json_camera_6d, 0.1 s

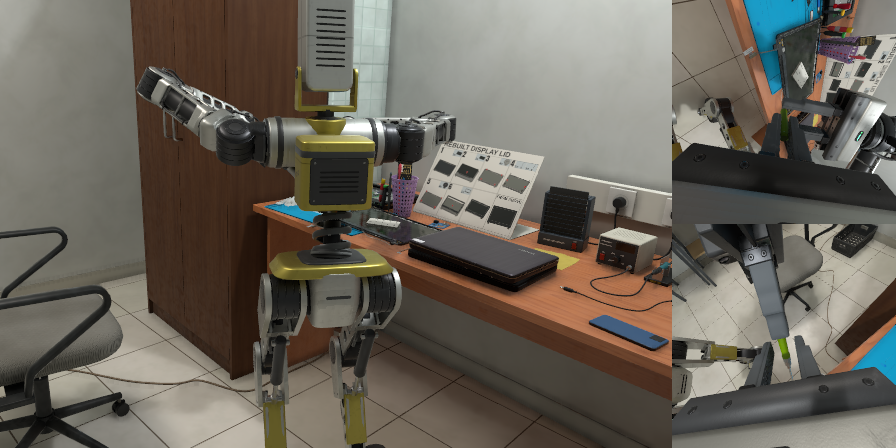R -110 -158 1795, -71 70 3, -24 -29 93, 30. L -135 -174 1784, 70 62 37, 68 -73 -6, 10. Base. Camera 1320, 4 -96 -29
{"right": {"position": [-0.110, -0.158, 1.795], "rotation": [-0.659, -0.654, -0.371, -0.238, -0.286, 0.928], "gripper": 0.030}, "left": {"position": [-0.135, -0.174, 1.784], "rotation": [-0.234, -0.289, 0.928, 0.677, -0.733, -0.058], "gripper": 0.010}, "base": [0.000, 0.000, 0.000]}

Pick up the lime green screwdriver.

{"right": {"position": [-0.108, -0.160, 1.795], "rotation": [-0.658, -0.655, -0.370, -0.238, -0.286, 0.928], "gripper": 0.030}, "left": {"position": [-0.135, -0.174, 1.784], "rotation": [-0.234, -0.289, 0.928, 0.677, -0.733, -0.058], "gripper": 0.000}, "base": [0.000, 0.000, 0.000]}
